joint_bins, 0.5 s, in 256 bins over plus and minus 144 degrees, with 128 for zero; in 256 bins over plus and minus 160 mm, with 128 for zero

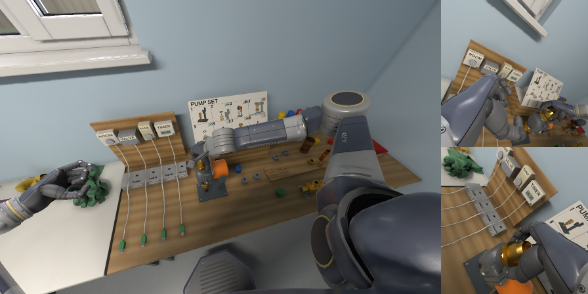R joints 32 92 -106 107 54 -51 62, 473 -30 276, -1 0 -100, 87 49 0, 50, tips 14 13 124, 24 77 125, 6 78 126, -10 42 57, -22 42 52. L joints 91 31 -49 101 99 -88 20, 414 290 400, 8 -95 -30, -100 -9 0, 30, tips 16 -16 107, 16 -78 107, 6 -44 74, -10 -40 66, -22 -39 59. Torso joints 780. Base. Head -14 49. Camera 110 -18 788, 64 -16 -75, -25 -97 0

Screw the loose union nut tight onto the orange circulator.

110 123 133 118 128 89 175 93 128 128 128 128 128 128 128 128 128 128 128 128 128 129 127 128 128 128 128 128 128 128 80 128 128 128 128 128 128 128 128 128 128 128 128 128 128 128 129 128 128 128 128 128
